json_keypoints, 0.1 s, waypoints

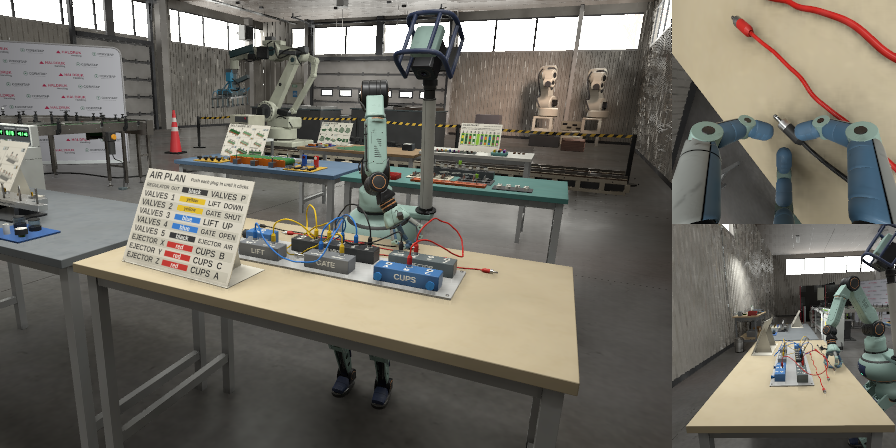R 302 270 16, -2 58 -82, 2 -82 -58, 27, tips 0 -21 133, 19 11 132, -19 11 133. Base. Camera 1885 680 510, -88 -39 -25, -41 91 3
{"arm": {"points": [304.5, 201.3, 114.2, 301.7, 289.6, 29.6, 302.8, 251.3, 2.6], "thumb": [0.0, -21.3, 132.6], "index": [18.5, 10.8, 132.4], "middle": [-18.6, 10.8, 132.6]}, "base": [0.0, 0.0, 0.000]}

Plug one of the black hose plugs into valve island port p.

{"arm": {"points": [300.2, 201.1, 114.4, 298.7, 289.2, 29.5, 299.6, 250.6, 2.5], "thumb": [0.0, -21.3, 132.8], "index": [18.7, 11.0, 132.5], "middle": [-18.8, 11.0, 132.7]}, "base": [0.4, 0.2, 0.000]}
